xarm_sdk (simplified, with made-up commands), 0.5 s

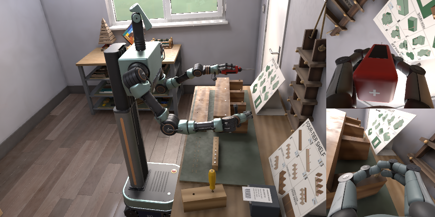R 658 -58 938, 43 86 -27, 88 -32 36, 0, tips 0 -8 129, 12 2 128, -12 7 131. L 590 270 1086, 100 -2 1, 2 65 -76, 35, tips 0 25 144, 12 -28 147, -12 -27 147. Base. Camera 513 -1400 1784, -22 83 -51, 98 20 -10
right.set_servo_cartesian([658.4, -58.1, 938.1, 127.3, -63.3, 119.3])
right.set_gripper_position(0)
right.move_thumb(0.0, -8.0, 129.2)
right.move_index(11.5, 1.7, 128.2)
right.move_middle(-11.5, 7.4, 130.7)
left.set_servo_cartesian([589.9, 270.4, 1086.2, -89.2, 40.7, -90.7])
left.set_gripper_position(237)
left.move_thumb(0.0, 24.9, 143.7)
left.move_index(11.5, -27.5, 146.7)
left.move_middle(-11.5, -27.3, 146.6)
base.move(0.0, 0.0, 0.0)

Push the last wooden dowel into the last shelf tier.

right.set_servo_cartesian([655.2, -61.1, 936.4, 127.3, -63.3, 119.3])
right.move_thumb(0.0, -3.0, 127.2)
right.move_index(11.5, 0.9, 127.8)
right.move_middle(-11.5, -1.1, 126.4)
left.set_servo_cartesian([589.6, 270.0, 1087.0, -89.2, 40.8, -90.7])
left.set_gripper_position(135)
left.move_thumb(0.0, -8.7, 127.2)
left.move_index(11.5, 1.4, 136.3)
left.move_middle(-11.5, -1.1, 138.3)
